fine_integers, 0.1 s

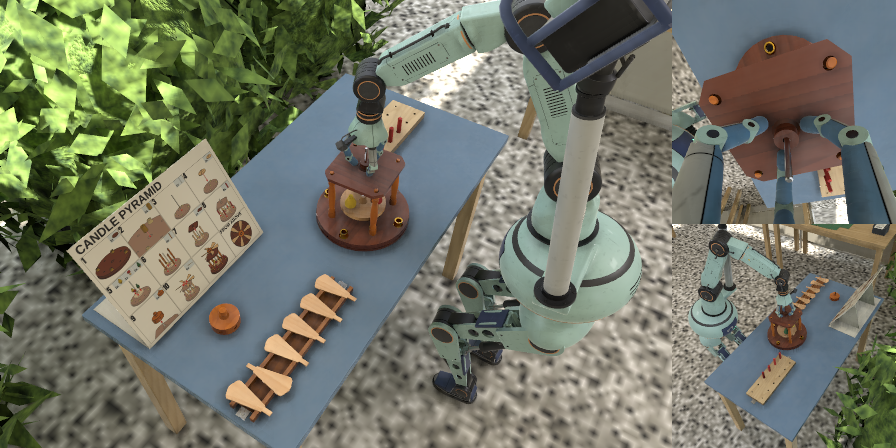R 412 140 202, 0 -2 -100, 72 -69 1, 43, tips 0 -29 146, 25 15 146, -25 15 146. Base. Camera -79 1065 1186, 34 -55 -76, -84 -54 1
41191,13975,20203,28731,12266,-66,4276,0,-2929,14646,2540,1480,14626,-2546,1480,14646,0,0,0

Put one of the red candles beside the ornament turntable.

41191,13975,21203,28731,12265,-64,4279,0,-2938,14647,2538,1495,14634,-2540,1462,14652,-2,-4,0
